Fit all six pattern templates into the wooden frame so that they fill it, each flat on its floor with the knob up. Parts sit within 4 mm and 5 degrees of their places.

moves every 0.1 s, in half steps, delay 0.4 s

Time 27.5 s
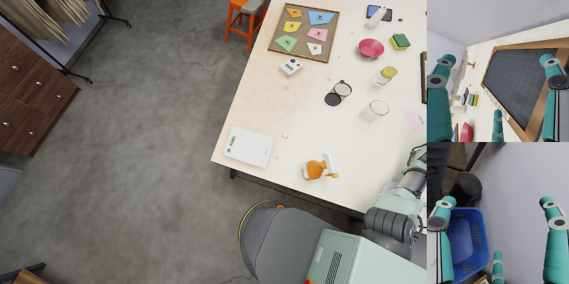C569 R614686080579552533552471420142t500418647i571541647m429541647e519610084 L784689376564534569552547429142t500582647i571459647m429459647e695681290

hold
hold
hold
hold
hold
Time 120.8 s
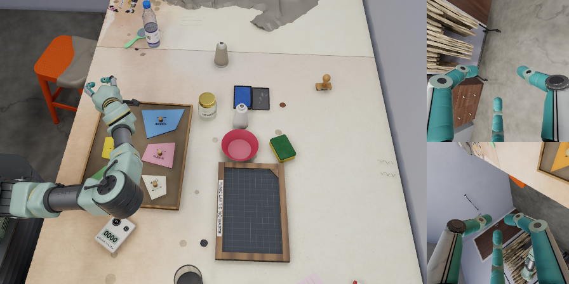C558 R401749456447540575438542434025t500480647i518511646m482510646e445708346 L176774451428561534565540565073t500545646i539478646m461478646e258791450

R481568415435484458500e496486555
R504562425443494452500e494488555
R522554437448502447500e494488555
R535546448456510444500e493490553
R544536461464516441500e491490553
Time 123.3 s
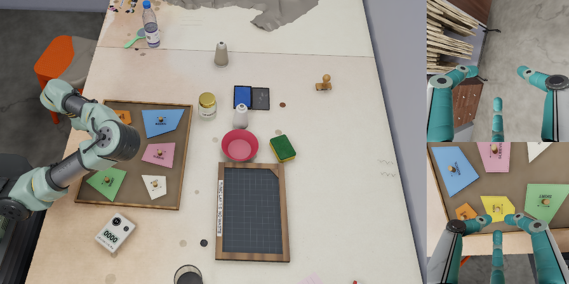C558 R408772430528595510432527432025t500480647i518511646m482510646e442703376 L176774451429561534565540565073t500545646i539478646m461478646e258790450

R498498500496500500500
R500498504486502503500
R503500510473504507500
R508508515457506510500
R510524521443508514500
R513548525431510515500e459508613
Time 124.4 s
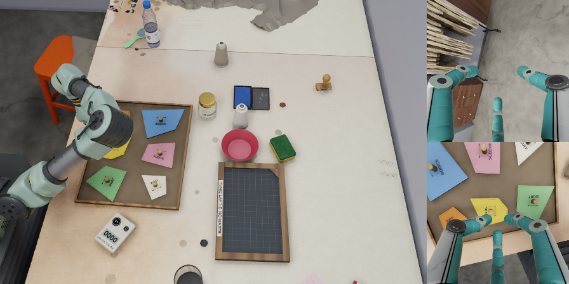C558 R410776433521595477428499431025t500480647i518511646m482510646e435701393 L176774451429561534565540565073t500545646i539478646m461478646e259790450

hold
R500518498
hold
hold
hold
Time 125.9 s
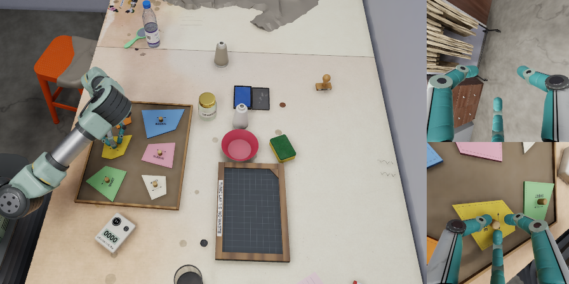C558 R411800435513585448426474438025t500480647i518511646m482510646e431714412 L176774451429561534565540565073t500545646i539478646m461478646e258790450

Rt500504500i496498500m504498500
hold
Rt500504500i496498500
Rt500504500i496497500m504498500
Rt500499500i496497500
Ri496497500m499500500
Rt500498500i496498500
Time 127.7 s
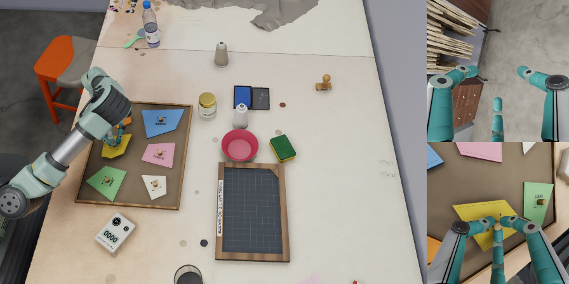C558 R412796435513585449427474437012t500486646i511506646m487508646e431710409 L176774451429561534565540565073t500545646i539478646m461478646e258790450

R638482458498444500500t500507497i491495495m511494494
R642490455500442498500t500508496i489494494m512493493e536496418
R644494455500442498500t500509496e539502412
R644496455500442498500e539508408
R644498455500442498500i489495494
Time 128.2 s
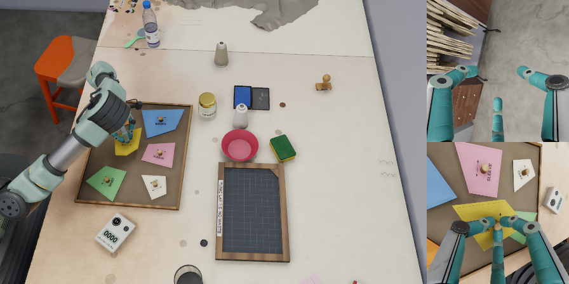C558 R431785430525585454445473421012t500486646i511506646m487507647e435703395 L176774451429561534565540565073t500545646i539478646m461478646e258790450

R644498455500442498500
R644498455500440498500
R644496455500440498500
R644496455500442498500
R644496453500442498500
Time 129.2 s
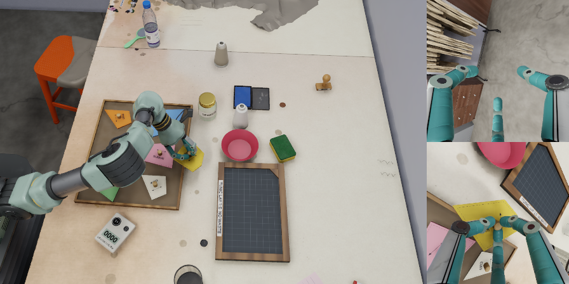C558 R487785414549585484514474404011t500486646i511506646m488507646e446708357 L176774451428561534565540565073t500545646i539478646m461478646e258790450

R636496456500446496500
R628498459500448496500i490495495m513493493
R621500462500452498500
R609508465500456498500
R601516468502460498500
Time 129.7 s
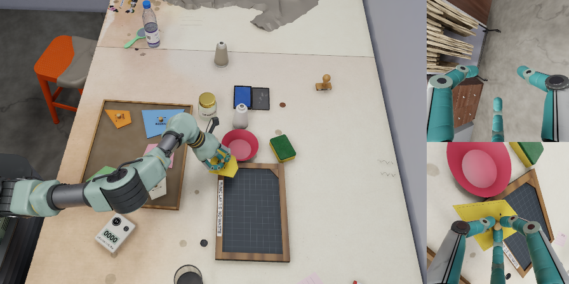C558 R515785406552585504549474417011t500486646i511506646m488507646e449715346 L176774451428561534565540565073t500545646i539478646m461478646e258790450

R584526471500466498500
R562536478500474498500
R537536486500484498500
R517526492
hold
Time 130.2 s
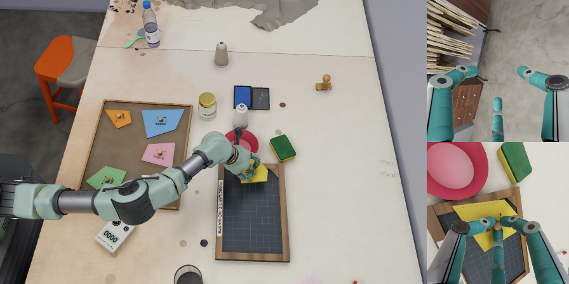C558 R537787400549585519571474434011t500486646i511506646m488508646e453729346 L176774451428561534565540565073t500545646i539478646m461478646e258791450

hold
hold
R498496498
hold
hold
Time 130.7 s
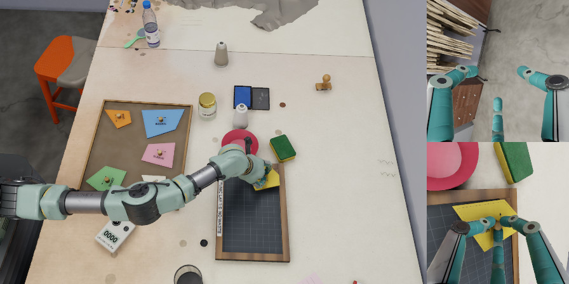C558 R543793398547585523577474441011t500487646i511506646m488508646e455735349 L176774451429561534565540565073t500545646i539478646m461478646e258791450

R496502496500502502500
R496508496502504504500
R496516496
R498520498502504504500
R498520498
R498518498
R498514496
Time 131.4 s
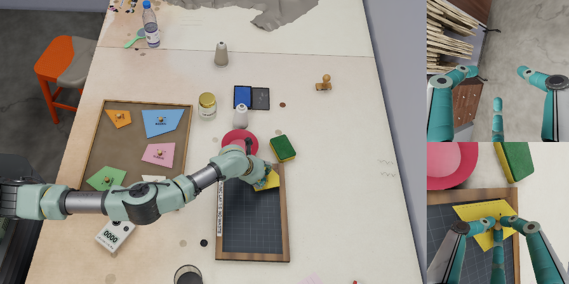C558 R543794398546585523576475440011t500487646i511506646m488508646e455736349 L176774451428561534565540565073t500545646i539478646m461478646e258791450

R498510496
R498506498
R498504502
R500502504t501509496i490496495m513492492
R502500504
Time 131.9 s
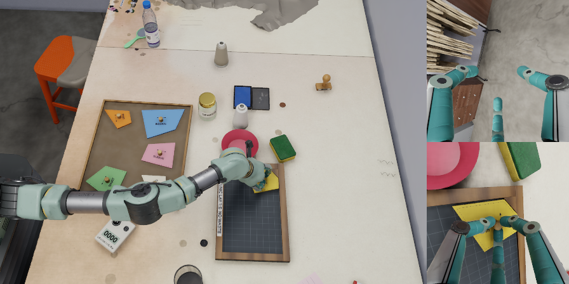C558 R543798398546586523576476439011t500487646i511506646m488508646e455738350 L176774451428561534565540565073t500545646i539478646m461478646e258791450

R502500502
R500500500
hold
hold
Rt501507497i492497497m510494495
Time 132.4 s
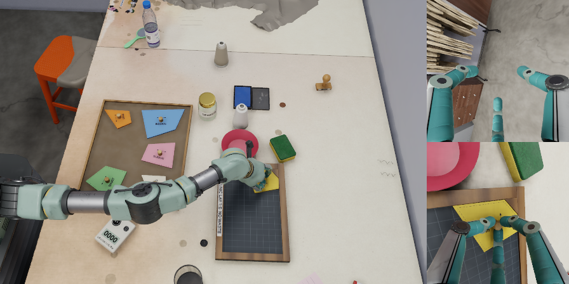C558 R544799398546586523576476439011t500487646i511506646m488508646e456739351 L176774451429561534565540565073t500545646i539478646m461478646e258791450

Rt500502499i497499499m503498498
Rt500499500i501500500m499500500
Rt500498500i502501500m498501500
Rt500497500i503502500m498501500
Rt500496500i503502500m497502500
Rt500496500m497502500
Rt500496500m497502500
Rt500496501m497502501
R498496498m497501501
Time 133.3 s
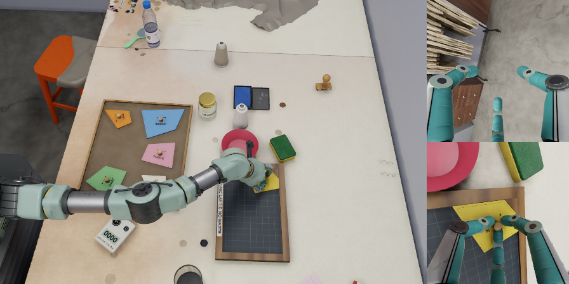C558 R544799399546586523576476439017t500484646i514508647m486509646e456739351 L176774451428561534565540565073t500545646i539478646m461478646e258791450

R498492498m497501501
R498478498
R496458498t500497501
R484434502500498500500t500500501i502501499m500499500e495476486
R468418505500494498500t500501500i502501500
R449422511504488498500t500501500
R433434515506484495500
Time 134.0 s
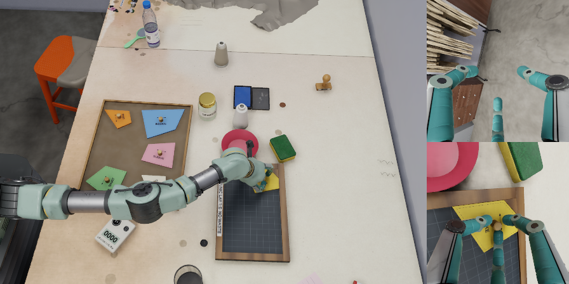C558 R544798399546586523576476439023t500480646i516509647m482511646e456739351 L176774451428561534565540565073t500545646i539478646m461478646e258791450

R419452518510482495500i501501500
R409468519512480495500
R402480522515478492500
R396490523517476490500
R390496525521474486500
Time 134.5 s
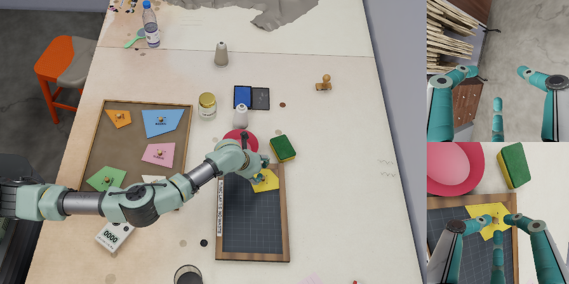C558 R537785401546585527579476443024t500480646i517510646m482510646e452728342 L176774451428561534565540565073t500545646i539478646m461478646e258791450

R384498526522474484500e466484423
R378500528524474483500
R372500531524472483500
R369500533520472484500
R365498536515472486500
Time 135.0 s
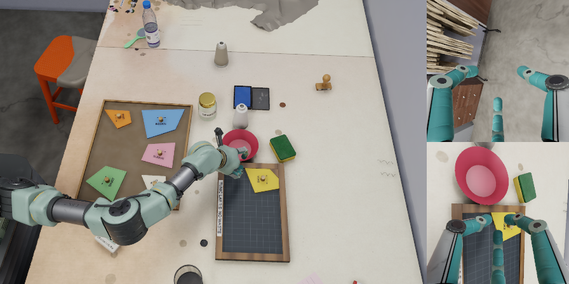C558 R519782406547578542584474453025t500480646i518510646m482510646e446721327 L176774451428561534565540565073t500545646i539478646m461478646e258791450

R361498538505472489500
R359498538495474494500
R359496538484474500500e501486512
R361498540474474505500e508472535
R363504540467474509500e512460559
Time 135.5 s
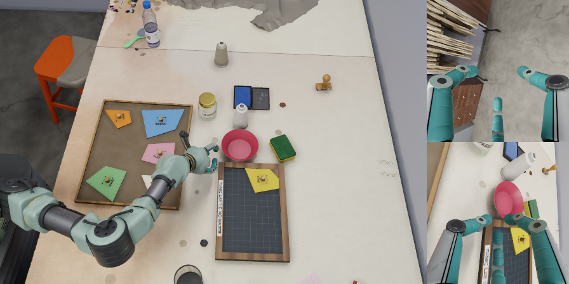C558 R495782413546566559589470465025t500480646i518510646m482510646e441721317 L176774451428561534565540565073t500545646i539478646m461478646e258791450

R369514537461474514500e518460575
R385530532463476516500
R406544526471480513500
R435552517481486510500
R459550510
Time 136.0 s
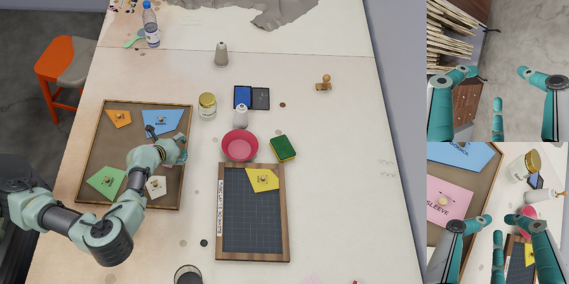C558 R469783421535574557593468484025t500480646i518510646m482510646e442716323 L176774451428561534565540565073t500545646i539478646m461478646e259791450

R478536504
hold
R496506498500498500500
hold
hold
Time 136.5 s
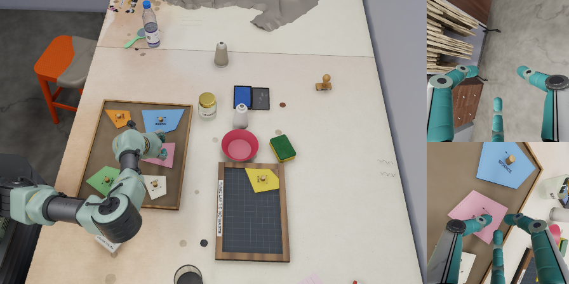C558 R454792426524585548596473499025t500480646i518510646m482510646e446717332 L176774451428561534565540565073t500545646i539478646m461478646e259791450

hold
R498510498
R498522498
R498532498
R500532498
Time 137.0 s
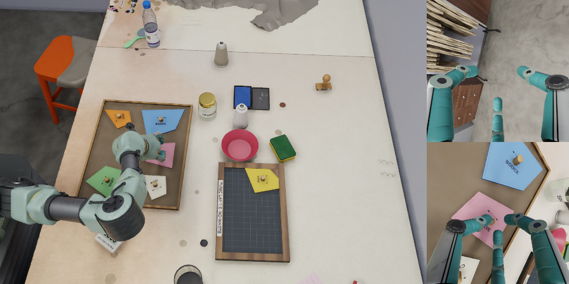C558 R453794426523585548596474500025t500480646i518510646m482510646e446717333 L176774451428561534565540565073t500545646i539478646m461478646e258790450

R498526498
R498518498
R498510498
hold
hold
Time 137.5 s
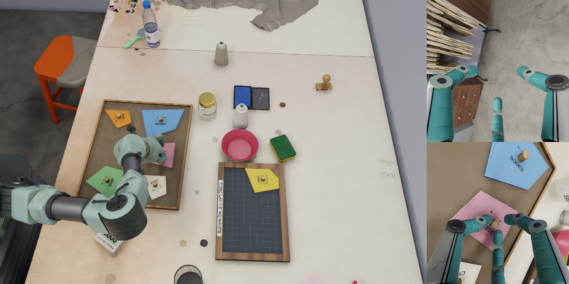C558 R453799426523585548596474500025t500480646i518510646m482510646e448720334 L176774451428561534565540565073t500545646i539478646m461478646e258791450

hold
Rt500503500i497498500m503498500
Rt500504500i496498500m504498500
Ri496498500m504498500
Rt500504500i496498500m504498500
Rt500501501i496498500m504497500
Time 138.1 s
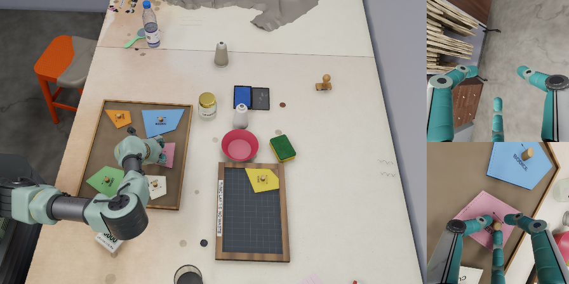C558 R453801426523585548596474500023t500481646i518510646m483510646e448721334 L176774451428561534565540565073t500545646i539478646m461478646e258791450

Rt500498501i496498500m499500500
Ri496497500
Rt500503499i497498498m504497498
Rt500507497i493496496m510494496
Rt500511495i489494493m514492493
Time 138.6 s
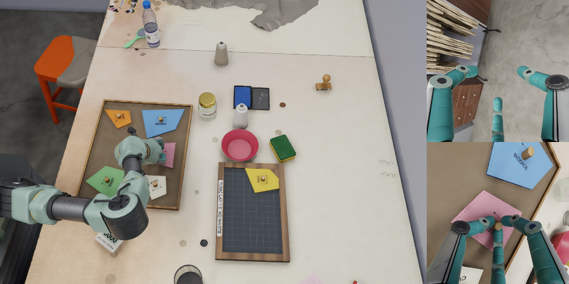C558 R453801426523585548596474500015t500485647i512507647m486509647e448721334 L176774451429561534565540565073t500545646i539478646m461478646e259791450

R498494498t500507497i492496496m509494496
R500474498i492496495
R504452498500504500500i492495495
R519426490500512500500t500507497m509493495
R540412480500524500500
R571418467500542500500m510493494
R600436454500556500500t500509496i491495495m511493494
R619460446500568500500t500510495i490494494m512492493
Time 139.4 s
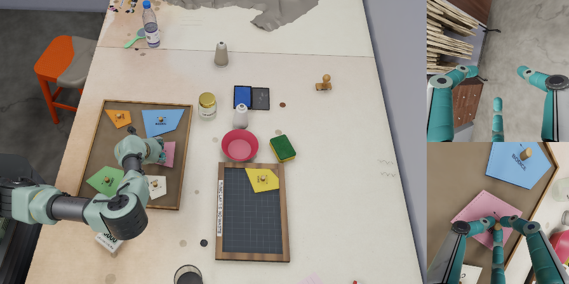C558 R454797426524585547596474499012t500486646i511506646m487508647e447718333 L176774451428561534565540565073t500545646i539478646m461478646e258791450

R631478440500574500500e496492500
R634488438500578498500e505500512
R636492436500578498500
R638494436500578498500
R638496436500578498500
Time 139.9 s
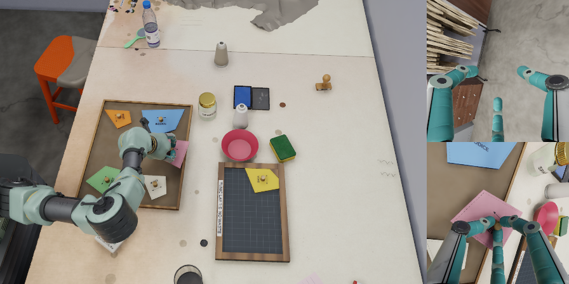C558 R470785418536585538592474470011t500486646i511506646m487507647e443711330 L176774451428561534565540565073t500545646i539478646m461478646e258791450

R638498438500578498500
R637502440500578498500
R625512443500572498500
R611524448500564498500
R583536461500548498500
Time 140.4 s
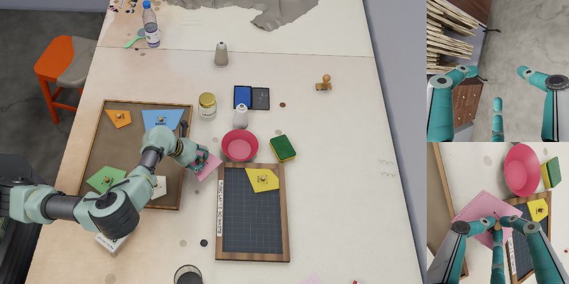C558 R497785406550585515565474429011t500486646i511506646m487507647e445712335 L176774451429561534565540565073t500545646i539478646m461478646e258791450

R555542472500532498500
R529534485500518498500
R513518491m512491493
hold
hold
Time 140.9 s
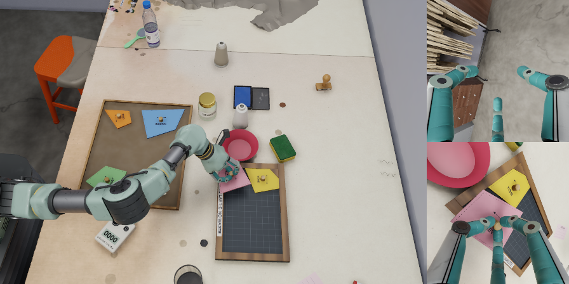C558 R519789396552585492530474408011t500486646i511506646m487507647e450719345 L176774451428561534565540565073t500545646i539478646m461478646e258791450

hold
R498502498500500504500
R498508500501500508500
R498516500501500508500
R498522500
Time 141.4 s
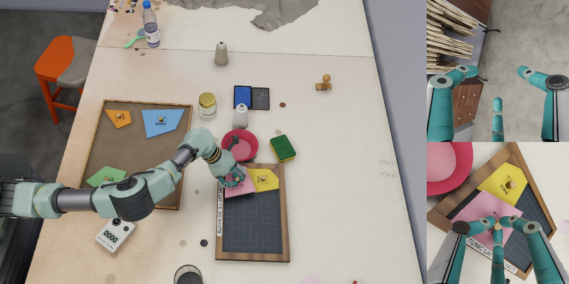C558 R522793394552585489524473407011t500486646i511506646m487507647e451721346 L176774451428561534565540565073t500545646i539478646m461478646e258790450

R498520498
R498518498
R498512498
R498512498i491494495m512490492
R496508500e504516502
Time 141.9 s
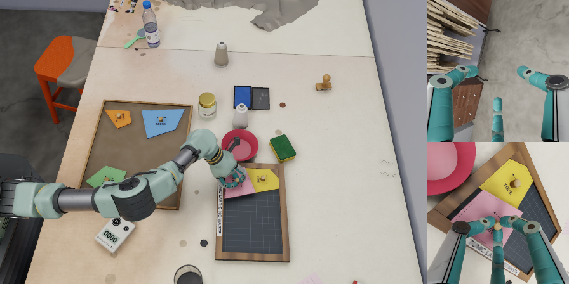C558 R522796394549587489525475407011t500486646i511506646m487507647e452724347 L176774451428561534565540565073t500545646i539478646m461478646e258791450

R496504504
R495502509
R495498511
R495498507
R496500502
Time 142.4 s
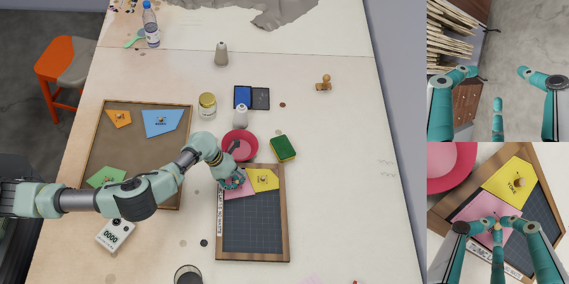C558 R521799395549587489525475407011t500486646i511506646m487507646e452726347 L176774451428561534565540565073t500545646i539478646m461478646e258791450

hold
hold
Rt500507497i493495497m509492495
Rt500502499i498498499m503497498
Rt500499500i501500500m499500500
Rt500498500i502501500m498501500
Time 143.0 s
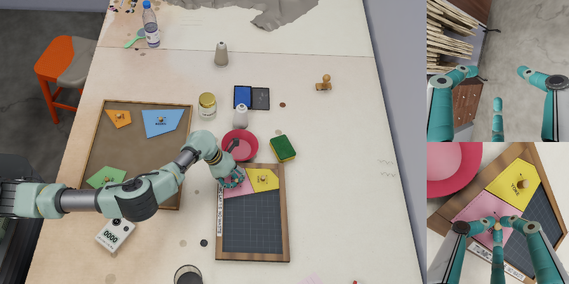C558 R521799396549587489525475407012t500486646i512506646m487508647e453727348 L176774451429561534565540565073t500545646i539478646m461478646e258790450

Rt500497500i503502500m497501500
Rt500495500i503502500m496502500
hold
Rt500495501m496502500
Rt500495501
R498498498
R498494500m497501501
R498476500t500496502
R496456500500498502500m498500501
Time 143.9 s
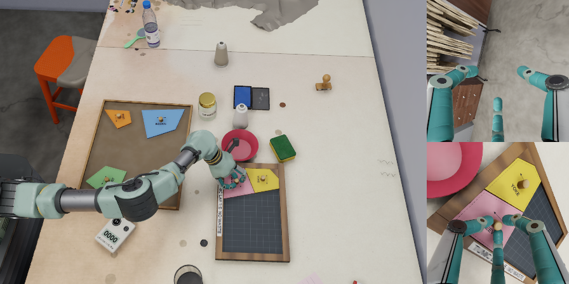C558 R521799396549587490525475407022t500481645i516508647m483510646e453727348 L176774451429561534565540565073t500545646i539478646m461478646e258791450

R487430507500492502500t500499501i501501500m500499500
R472416521500484502500t500502500i502501500m501499500
R448420541502470500500
R428432562504458496500i501501500m501500500
R409454578507446487500m501500500e485472469
R400470587508438479500e487480467
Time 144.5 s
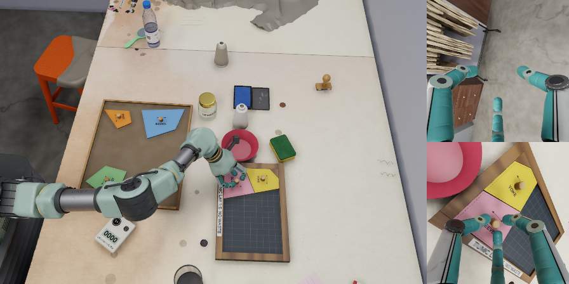C558 R520793397548587490527475407026t500478647i516509647m481510647e451722347 L176774451428561534565540565073t500545646i539478646m461478646e258791450

R393484591509436469500e491492471
R389494594510436463500
R385498596508436461500
R385500598506436461500 L498498498
R385498598503438466500
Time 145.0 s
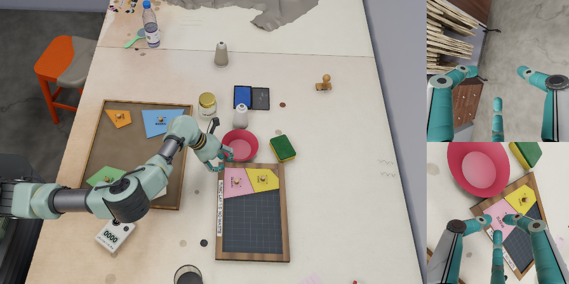C558 R507783411554584508552474419024t500480647i517510647m482510647e448716342 L176774451428561534565540565073t500545646i539478646m461478646e258791450

R386498600497440472500
R388496600490440483500
R391496597483440496500
R397498595479440508500e518532555
R403498590476440519500e516532557
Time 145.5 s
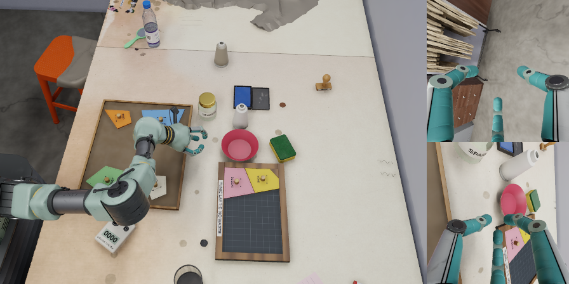C558 R486782430564568536573460444024t500480647i517510647m482510647e449718344 L176774451428561534565540565073t500545646i539478646m461478646e258790451

R410504584477440527500e516538555
R418510579477442532500e510530563
R427526570481448530500e508530563
R438540561487454527500e506526560
R454550541492468519500e505526548
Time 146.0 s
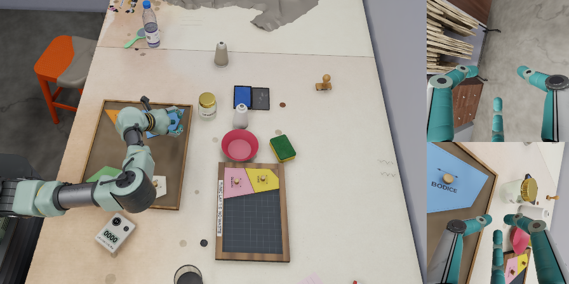C558 R466783450547573549588457481024t500480647i517510647m482510647e452722355 L176774451428561534565540565073t500545646i539478646m461478646e258790450

R470550525497478510500
R485536510
R492520503
hold
hold
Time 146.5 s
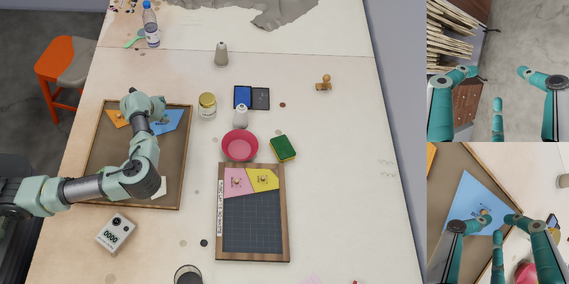C558 R453790462518585550595472514024t500480647i517510647m482510647e454727364 L176774451428561534565540565073t500545646i539478646m461478646e258790451

hold
hold
R500508496
R500520496
R498530496
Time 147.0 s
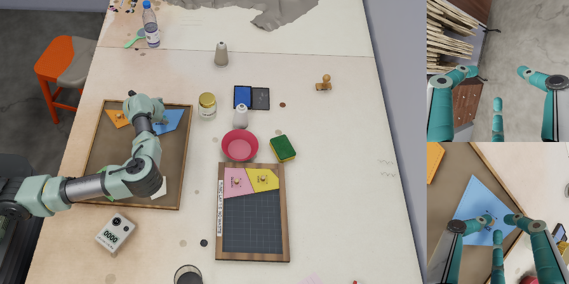C558 R452794463515585551595473517024t500480647i517510647m482510647e454729365 L176774451428561534565540565073t500545646i539478646m461478646e258790451

R498532496
R498526496
R498520496
hold
hold
Rt500499500
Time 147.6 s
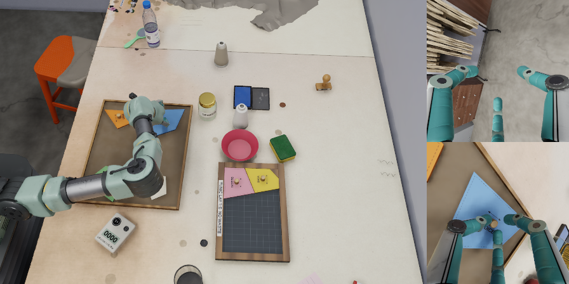C558 R452799463515585551595473517024t500480647i517510647m482510647e454731366 L176774451428561534565540565073t500545646i539478646m461478646e258790451

R500500498t500498500
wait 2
Rt500502501i496498500m503498500
Rt500503501m504498500
Rt500503501i496498500m504497500
Rt500504500i496497500m504497500
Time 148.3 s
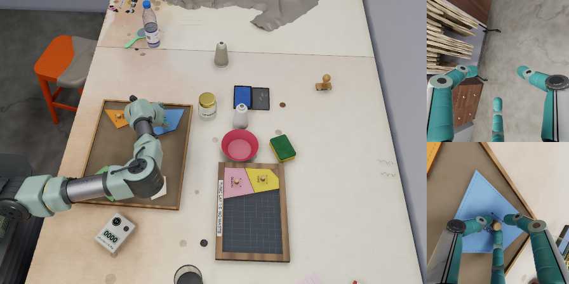C558 R451801463515585551595473517023t500481646i517510647m483510646e455732366 L176774451428561534565540565073t500545646i539478646m461478646e258790451

Rt500504500i496497500m500500499
Rt500499500i495497500m499500500
Rt500501500i499500500m501499500
Rt500504498i495497497m507495497
Rt500508496i491495494m512493494
Rt500510495i487493492m514491492
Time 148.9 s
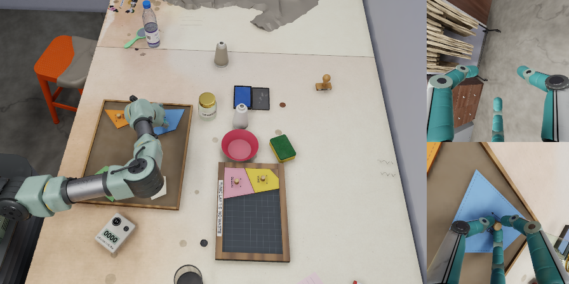C558 R451801463515585551595473517014t500485647i511506647m485509647e455732366 L176774451429561534565540565073t500545646i539478646m461478646e258790451

R500494496
R500474496i488494493
R500450496m512492493
R502418496500502500500
R505394491500504500500t500506498i492496496m509494496
R514374482500508500500t500507497i491495495m510493495e489452473
R525366469500514500500t500509496i490495494m511492494e486448465
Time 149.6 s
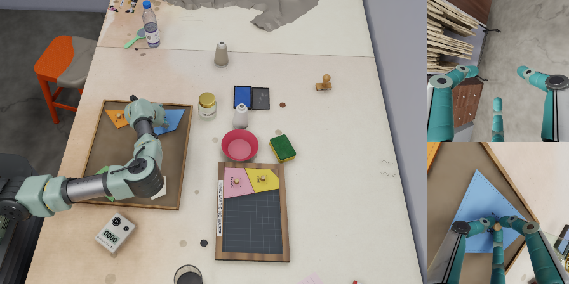C558 R452799463515585551595473517011t500486646i510506646m487508646e454731366 L176774451428561534565540565073t500545646i539478646m461478646e258790451

R545376447500524500500i489494494m513492493
R563394429500534500500
R579426412500544500500
R592456400500550500500t500510495
R600478393500554500500
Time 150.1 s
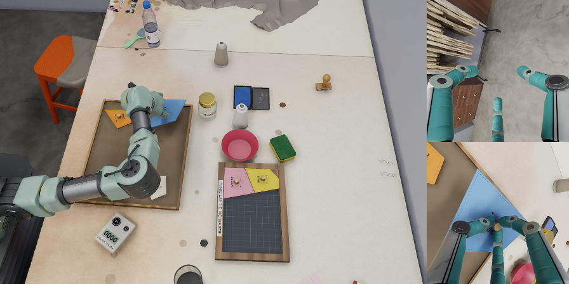C558 R455777460518585550596473511011t500486646i510506646m487508647e452722360 L176774451428561534565540565073t500545646i539478646m461478646e258790451

R603490389500556500500
R605494389500558498500
R605496387498558498500
R605496389498556498500
R605496389498556500500
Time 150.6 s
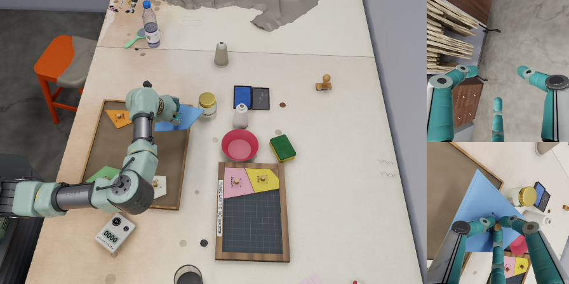C558 R473768442532585543595474481011t500486646i510506646m487508647e450718346 L176774451428561534565540565073t500545646i539478646m461478646e258790451

R605496389500556500500
R605496389500556500500
R606496391500556498500
R604496391500556498500m512491493e497498492
R604496391498556498500e502504502
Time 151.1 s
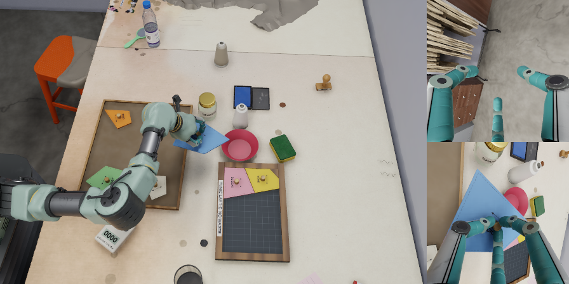C558 R494768420545585528581474448011t500486646i510506646m487508647e446713337 L176774451428561534565540565073t500545646i539478646m461478646e258790450

R604496391500556498500
R606496391500556500500
R606498391500556500500
R606502391498556500500
R602514395498554498500
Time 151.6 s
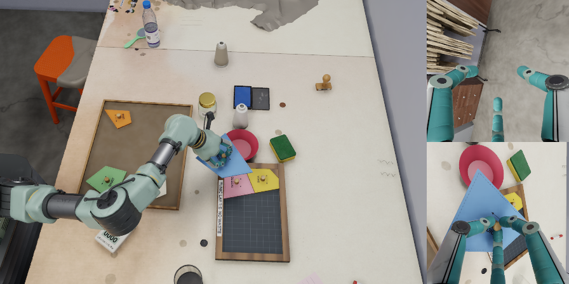C558 R514768399552585509557474422011t500486646i510506646m487508647e445713334 L176774451428561534565540565073t500545646i539478646m461478646e258790450

R593542404498550498500
R580570416500542498500
R558594438500532498500
R538602458500522498500
R520596476
